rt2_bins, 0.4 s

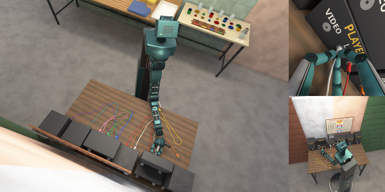R 672 8 42, 86 -41 -30, -24 -85 48, 5, tips 0 -10 151, 9 5 152, -9 5 152. Base. Camera 807 -231 1374, -46 12 -88, 6 99 11

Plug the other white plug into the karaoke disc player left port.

0 129 127 129 128 128 128 255 128 119 133 139 135 137 117 134 137 128 128 128
